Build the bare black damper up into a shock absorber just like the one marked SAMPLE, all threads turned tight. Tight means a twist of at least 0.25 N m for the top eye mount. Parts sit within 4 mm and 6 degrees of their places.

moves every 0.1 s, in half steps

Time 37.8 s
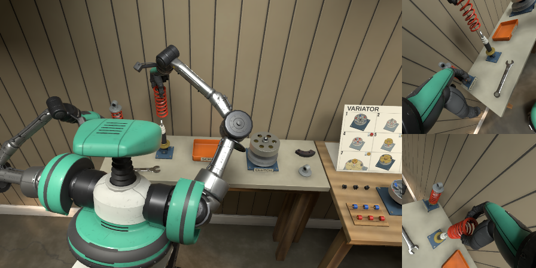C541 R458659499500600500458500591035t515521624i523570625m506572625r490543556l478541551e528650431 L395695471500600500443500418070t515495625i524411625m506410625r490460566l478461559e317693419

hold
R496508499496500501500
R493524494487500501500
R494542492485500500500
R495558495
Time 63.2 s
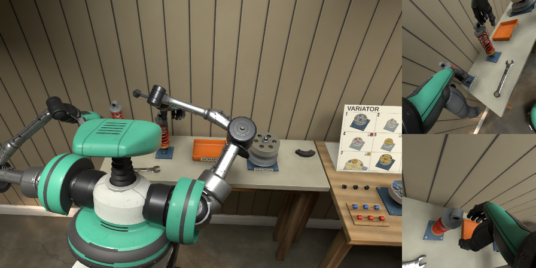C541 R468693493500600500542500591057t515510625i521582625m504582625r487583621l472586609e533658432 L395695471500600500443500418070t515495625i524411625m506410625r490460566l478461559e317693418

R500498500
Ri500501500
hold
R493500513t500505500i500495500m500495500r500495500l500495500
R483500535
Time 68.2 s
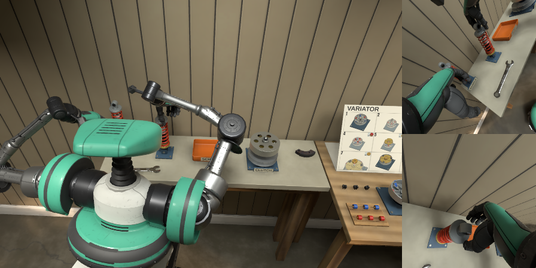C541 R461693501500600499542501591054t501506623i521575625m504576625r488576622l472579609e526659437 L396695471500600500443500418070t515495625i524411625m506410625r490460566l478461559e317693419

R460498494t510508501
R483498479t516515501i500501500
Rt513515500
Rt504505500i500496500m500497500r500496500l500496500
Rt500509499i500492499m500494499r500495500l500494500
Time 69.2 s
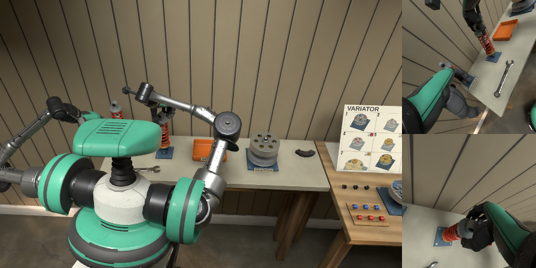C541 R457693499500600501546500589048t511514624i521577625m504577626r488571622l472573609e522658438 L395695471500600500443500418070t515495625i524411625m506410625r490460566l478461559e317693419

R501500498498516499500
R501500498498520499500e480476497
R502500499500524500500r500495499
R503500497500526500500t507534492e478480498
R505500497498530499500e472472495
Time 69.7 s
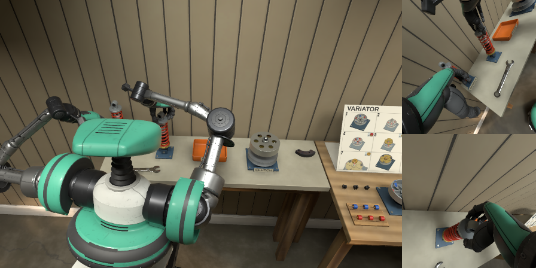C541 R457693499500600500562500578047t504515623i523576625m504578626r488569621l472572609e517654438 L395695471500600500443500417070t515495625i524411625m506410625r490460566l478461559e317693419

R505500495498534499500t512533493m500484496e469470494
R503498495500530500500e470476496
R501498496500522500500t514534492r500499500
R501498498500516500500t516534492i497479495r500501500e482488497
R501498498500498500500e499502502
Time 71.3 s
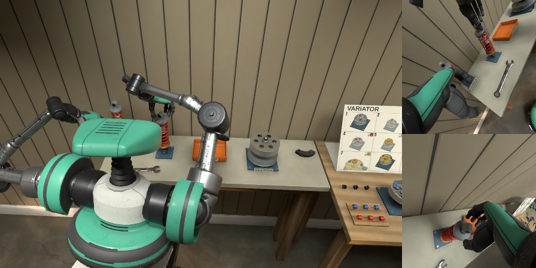C541 R457685498500600500574500568051t504512623i524578625m504579626r487569621l472574609e510644434 L395695471500600500443500418070t515495625i524411625m506410625r490460566l478461559e317693418

R518422470500492500500t507491501i499512500m500511500r500517501l500517499e514452460
R535442443500480500500t508488501i498516500m500515500r500522501l500519497e555456446
R549466424500474500500t506491501i498511500m500510500r500516500e583476443
R553480417498472499500t504495500i499505499e593492444
R550490420498474499500i499500500r500504500
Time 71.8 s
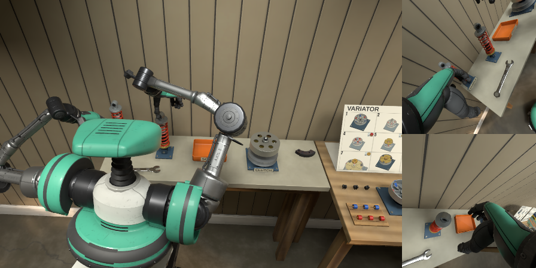C541 R467671483500600501561499579080t513499624i521595625m503594626r487593622l472596607e525636421 L395695471500600500443500418070t515495625i524411625m506410625r490460566l478461559e317693418

R542490426498476499500
R535492437498480499500
R530494450498484499500
R520498470498490501500
R507498487
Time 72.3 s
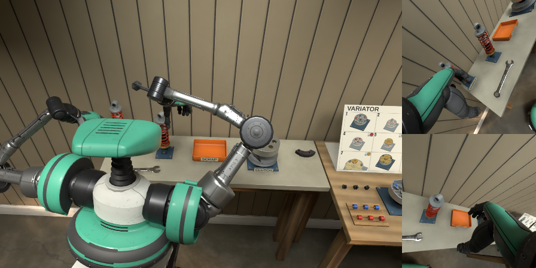C541 R475670468500600501547499588080t514499624i521594626m503594626r487595622l472596607e541639410 L395695471500600500443500418070t515495625i524411625m506410625r490460566l478461559e317693418

hold
hold
hold
hold
hold
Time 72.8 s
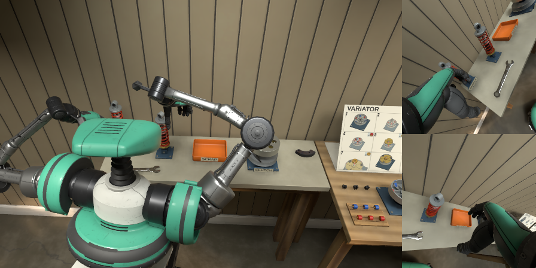C541 R476669468500600500546500589080t514499624i521594626m503594626r487595622l472596607e541639410 L395695471500600500443500418070t515495625i524411625m506410625r490460566l478461559e317692418

hold
hold
hold
hold
hold
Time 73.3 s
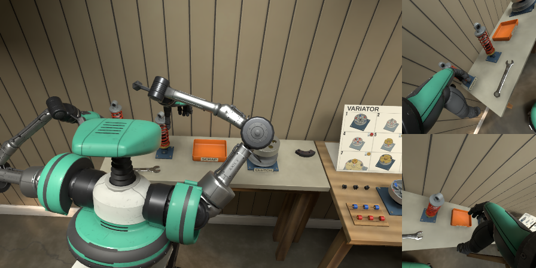C541 R476669468500600500546500589080t514499624i521594626m503594626r487595622l472596607e541639410 L395695471500600500443500418070t515495625i524411625m506410625r490460566l478461559e317692418

done
